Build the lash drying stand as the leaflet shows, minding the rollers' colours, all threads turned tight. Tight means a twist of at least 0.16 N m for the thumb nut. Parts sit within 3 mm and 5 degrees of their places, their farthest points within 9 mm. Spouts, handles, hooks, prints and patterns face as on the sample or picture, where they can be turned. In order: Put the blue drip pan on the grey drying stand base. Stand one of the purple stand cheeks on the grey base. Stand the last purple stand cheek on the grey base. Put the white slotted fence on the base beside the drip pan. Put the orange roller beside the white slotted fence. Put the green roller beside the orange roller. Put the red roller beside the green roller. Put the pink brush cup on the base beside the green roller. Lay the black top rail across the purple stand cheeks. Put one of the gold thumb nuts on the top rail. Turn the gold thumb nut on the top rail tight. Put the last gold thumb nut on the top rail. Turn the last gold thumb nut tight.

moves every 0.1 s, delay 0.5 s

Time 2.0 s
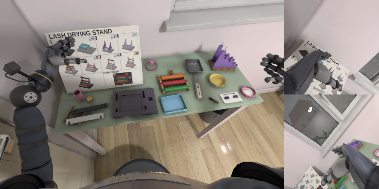C557 R595572323413505550550505587096t515488623i521606624m504606625r487607622l472604602e599610213 L436577350581509558556518419096t515512623i521394624m504394625r487393622l472396602e417627239 E497557

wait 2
Ri501500500r500489501l500498501
Ri502500500m501500500r500458494l502476507
Ri502500500m502500500r502437467l506446496
Rm502500500r503449447l507439468
Rr502476457l505461455
Rl501488464
Rl500500486
Rr500500498l501500497
R496504501500499497500r501500498l501500498
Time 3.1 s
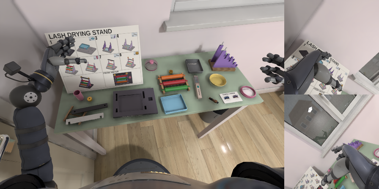C557 R595572323413505550550505587096t515488623i523605624m505606625r488563614l474577609e599610213 L436577350581509558556518419096t515512623i521394624m504394625r487393622l472396602e417627239 E497557

R489510502499496491500r501500498
R480517504498494485500r500500498
R473523506497492480500l500501499
R469526506496491477500r500500499
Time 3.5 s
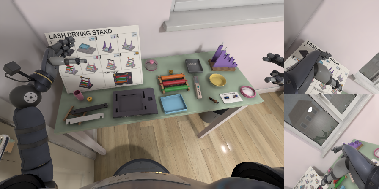C557 R595572323413505550550505587096t515488623i523606624m506606625r490539571l478538563e599610213 L436577350581509558556518419096t515512623i521394624m504394625r487393622l472396602e417627239 E497557

R469527506496491476500r500501499l500501499
R468527506497491476500
R468526507497491476500r500501499
R468527507497491476500r500501499
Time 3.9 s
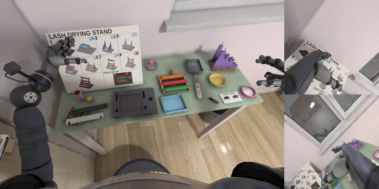C557 R590577324412516545546501589096t515488623i523606624m506606625r491539569l479538561e600609213 L436577350581509558556518419096t515512623i521394624m504394625r487393622l472396602e417627239 E497557

R468527506497490477500
R467528506496490477500
R467528507496491476500
R467529506497491476500
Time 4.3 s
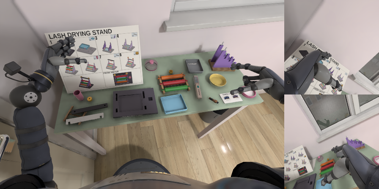C557 R577590326419549531531492595096t515488623i523606624m506606625r490540567l479539560e607604216 L436577350581509558556518419096t515512623i521394624m504394625r487393622l472396602e417627239 E497557

R467530506497491477500e503501546
R466531506497491477500e490513549
R466531506497491477500e479521549
R467533505497491477500
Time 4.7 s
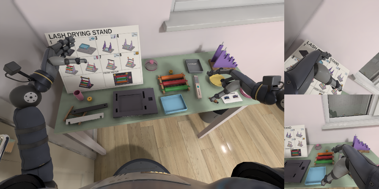C557 R563604328438576517513489599096t515488623i523606624m506606625r490540566l479539560e616598225 L436577350581509558556518419096t515512623i521394624m504394625r487393622l472396602e417627239 E497557

R468535504497491478500
R475531503498493484500
R486524501499496492500
R495515500499499497500
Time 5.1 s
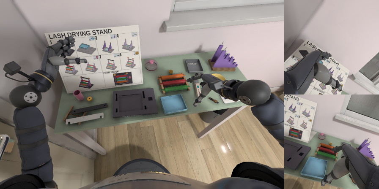C557 R550618331467594506496492600096t515488623i523606624m506606625r490540566l479539560e618598245 L436577350581509558556518419096t515512623i521394624m504394625r487393622l472396602e417627239 E497557

hold
hold
hold
hold
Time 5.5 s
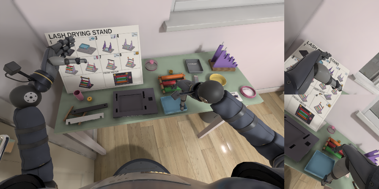C557 R538632333497600500482500598096t515488623i523606624m506606625r490540566l479539560e605608261 L436577350581509558556518419096t515512623i521394624m504394625r487393622l472396602e417627239 E497557

hold
R500506499501499500500
R500513499
R500517499
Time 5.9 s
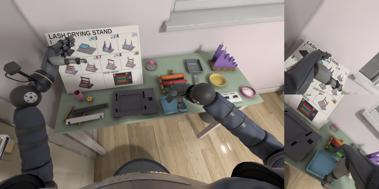C557 R537636333500600499481501598096t515488623i523606624m506606625r490540566l479539560e603609262 L436577350581509558556518419096t515512623i521394624m504394625r487393622l472396602e417627239 E497557

R500517499
R500513499
R500508500
R500504500
hold
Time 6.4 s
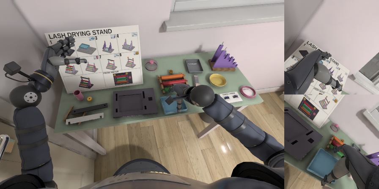C557 R537639333500600500480500598096t515488623i523606624m506606625r490540566l479539560e603610260 L436577350581509558556518419096t515512623i521394624m504394625r487393622l472396602e417627239 E497557

hold
hold
Rt500508501i500492501m500492500
Rt500511501m500489500
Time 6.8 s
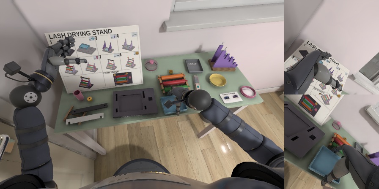C557 R537644333500600500480500598096t515488623i523606624m506606625r490540566l479539560e603611258 L436577350581509558556518419096t515512623i521394624m504394625r487393622l472396602e417627239 E497557

Rt500508501i501493501m500495500
Rt500503501i500499501
Rt500509502i500496501m500497500r500500499l500500499
Rt500516502i499492501m500493500r500500497l500500497
Rt501521502i499489501m500490500l501500497
Rr500500497
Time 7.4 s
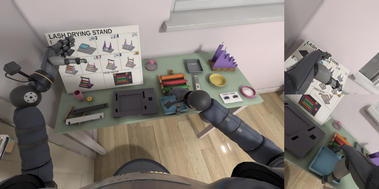C557 R537645332500600500480500598092t515493624i523600625m506600625r490540566l479539560e603611257 L436577350581509558556518419096t515512623i521394624m504394625r487393622l472396602e417627239 E497557

Ri500489502r500500497l501501497
hold
Rr500500497l500500498
Rr500500497l500500498
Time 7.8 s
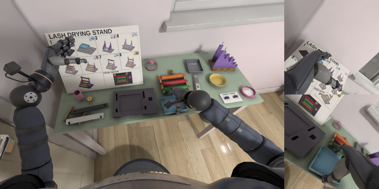C557 R537645332500600500480500598090t515494624i524600625m506600625r490540565l479539559e603611257 L436577350581509558556518419096t515512623i521394624m504394625r487393622l472396602e417627239 E497557

hold
Rt500510501i500494501m500495500r500500499
Rt500501500i500499500m500499500r500500502l500500501
Rt500499500i500502500m500502500r500500502
Rt500498500i500503500m500503500
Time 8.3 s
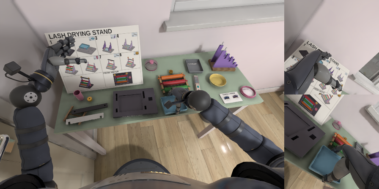C557 R537645332500600500480500598089t515495624i524599625m506600625r490540561l479540555e603611257 L436577350581509558556518419096t515512623i521394624m504394625r487393622l472396602e417627239 E497557

Rt500497500m500504500
Ri500503500m500503500
Ri500502500r500500501l500500501
Ri500501500r500500502l500499502
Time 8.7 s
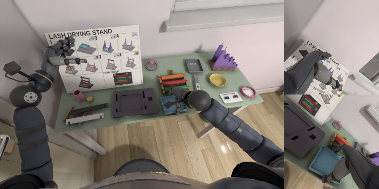C557 R537645332500600500480500598091t515494624i524600625m506600625r491540560l479540554e603611257 L436577350581509558556518419096t515512623i521394624m504394625r487393622l472396602e417627239 E497557

Rl501499503
Ri500499500m500499500r500500502
Rr499500502l500500502
R500502500r499500502l500500502
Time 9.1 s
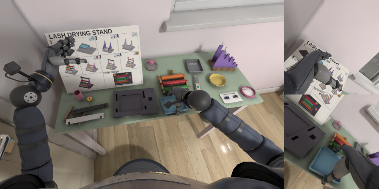C557 R537645332500600500480500598096t515490624i524604625m507604625r491540561l479540554e603611257 L436577350581509558556518419096t515512623i521394624m504394625r487393622l472396602e417627239 E497557

Rr500500502
Rr500500502
Rl500500501
hold
hold
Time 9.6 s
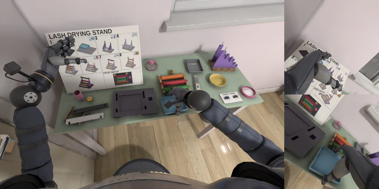C557 R537645332500600500480500598096t515490624i524603625m507604625r490540564l479539558e603611257 L436577350581509558556518419096t515512623i521394624m504394625r487393622l472396602e417627239 E497557

Rt500507501i500492501m500494500
hold
Rt500504500i500496500m500494500
Rt500505501m500499500
Rt500512503i499495502m500496501r500501498l500500498
Rt500519503i499492502m500493501r500500497l501500497
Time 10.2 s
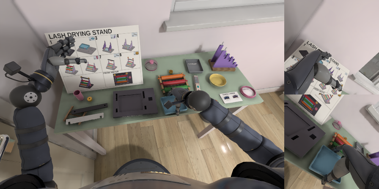C557 R537645332500600500480500598096t515490624i524604625m507604625r490540566l479539560e603611257 L436577350581509558556518419096t515512623i521394624m504394625r487393622l472396602e417627239 E497557

Rt501520503i499490502m500491501r500500497
Rm500490500r500500497l501501497
Rt501518502r500500497
Rr500500497l500500498
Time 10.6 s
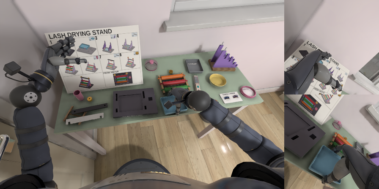C557 R537645332500600500480500598092t515493624i524600625m507600625r490540566l479539560e603611257 L436577350581509558556518419096t515512623i521394624m504394625r487393622l472396602e417627239 E497557

Rr500500497l500500498
R500497500
R500491500r500501497l500501498
R496482500
R489474500
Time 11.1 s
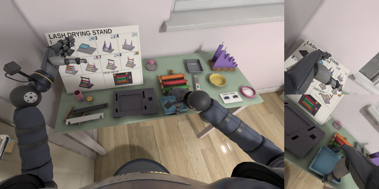C557 R537645332500600500480500598090t515495625i524600625m507600625r490540562l479540556e603611257 L436577350581509558556518419096t515512623i521394624m504394625r487393622l472396602e417627239 E497557

R477474501500501500500t500518502r500501499l500501498
R462482501500502500500
R451489501500502500500
R448494501500502500500i500490502r499501499
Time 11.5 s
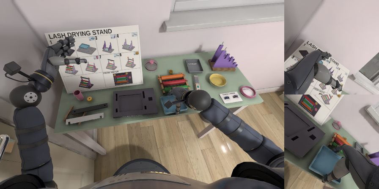C557 R537644332500600500480500598090t515495625i524600625m507600625r490540559l479540553e603611258 L436577350581509558556518419096t515512623i521394624m504394625r487393622l472396602e417627239 E497557

R448497501500502500500e452510523
R448498501500502500500e453507521
R448498501500502500500e452505518
R448498500500503500500e452502514
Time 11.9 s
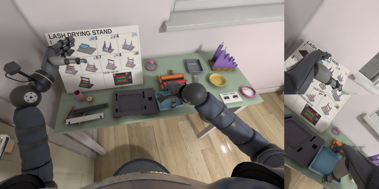C557 R527634333500600500482500598090t515495625i524600625m507599625r490542557l478541551e594614266 L436577350581509558556518419096t515512623i521394624m504394625r487393622l472396602e417627239 E497557

R454503500e459500509
R465511500501501501500
R479516500501501501500
R492515500
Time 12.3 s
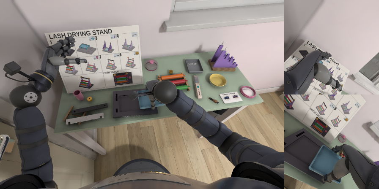C557 R504632333500600500485500599090t515495625i524600625m507600625r490542556l478541551e573619276 L436577350581509558556518419096t515512623i521394624m504394625r487393622l472396602e417627239 E497557

R498510500
R500505500
hold
hold
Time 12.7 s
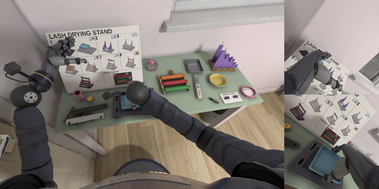C557 R484634333500600500488500599090t515495625i524600625m507600625r490542556l478541551e555620280 L436578350581509558556518419096t515512623i521394624m504394625r487393622l472396602e417627239 E497557

hold
hold
R501501500500501500500
R502503500500502500500
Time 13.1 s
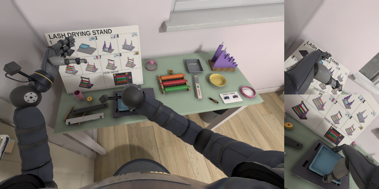C557 R482639333500600501489499599090t515495625i524600625m507600625r490542556l478541551e554621279 L436577350581509558556518419096t515512623i521394624m504394625r487393622l472396602e417627239 E497557

R501506499
R501508499
R501507500
R500504500
R500503500
hold
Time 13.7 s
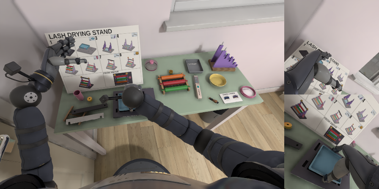C557 R482639333500600501490499599090t515495625i524600625m507600625r490542556l478541551e554621278 L436577350581509558556518419096t515512623i521394624m504394625r487393622l472396602e417627239 E497557

hold
R500500500
R500498500499501500500
R500497500
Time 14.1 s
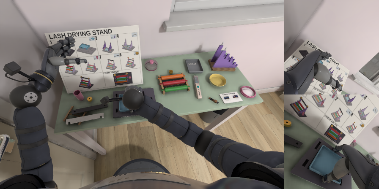C557 R482642333500600501490499600090t515494624i524599625m507599625r490542556l478541551e555621277 L436577350581509558556518419096t515512623i521394624m504394625r487393622l472396602e417627239 E497557

R499497501
R499500500
R500503500
R501504500
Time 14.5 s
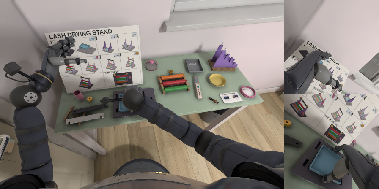C557 R482642333500600501490499600090t515494624i524599626m507599625r490542556l478541551e555621277 L436577350581509558556518419096t515512623i521394624m504394625r487393622l472396602e417627239 E497557

R500503500
hold
Rt502518503m499491501
hold
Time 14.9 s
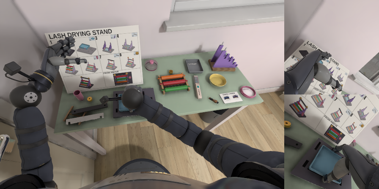C557 R482642333500600501491499600090t515494624i524599626m507599625r490542556l478541551e554621277 L436577350581509558556518419096t515512623i521394624m504394625r487393622l472396602e417627239 E497557

hold
R500500500
R500498500
R500497500499500501500
R501497500
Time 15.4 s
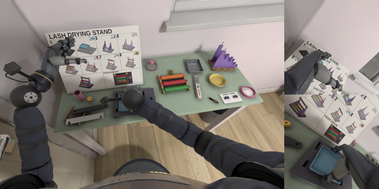C557 R482642334500600501491499600090t515494625i524599626m506599625r490542556l478541551e554622277 L436577350581509558556518419096t515512623i521394624m504394625r487393622l472396602e417627239 E497557

R501500500
R500503500t500519502
R500504500
R500503500
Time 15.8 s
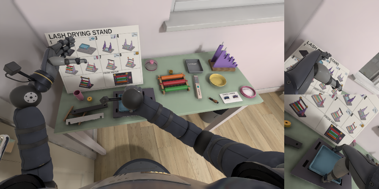C557 R482641333500600501491499600091t516494625i524599626m506599625r490542556l478541551e554621277 L436577350581509558556518419096t515512623i521394624m504394625r487393622l472396602e417627239 E497557

hold
hold
R500501500
R500499500499499499500
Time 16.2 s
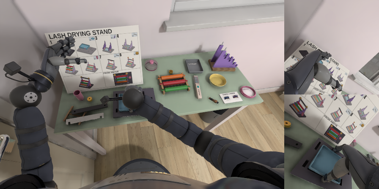C557 R482642334499600500491499600090t516494625i524599626m506599625r490542556l478541551e554622277 L436577350581509558556518419096t515512623i521394624m504394625r487393622l472396602e417627239 E497557

R500498500499499497500
R500498500500499497500
R500500499t499518502m500491500
R500503499
R500504500
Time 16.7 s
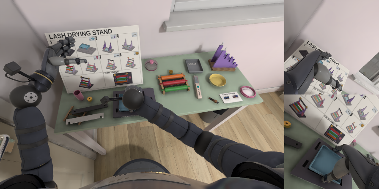C557 R482642334499600501491499600090t516494625i524599625m506599625r490542556l478541551e554622277 L436577350581509558556518419096t515512623i521394624m504394625r487393622l472396602e417627239 E497557

hold
hold
R500501500t500514502i499493501m500494500
R500500500t500505501i500498500m500498500
